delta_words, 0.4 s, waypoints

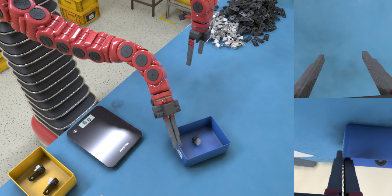R 93 717 429, 29 62 -73, 93 0 37, 2. L 191 674 812, 0 100 0, 61 0 80, 80. Camera 762, 0 75 66, 100 1 0

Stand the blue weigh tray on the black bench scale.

R left 7 up 26 away 2 ccw 1 close 2 L near 1 tipaway 0
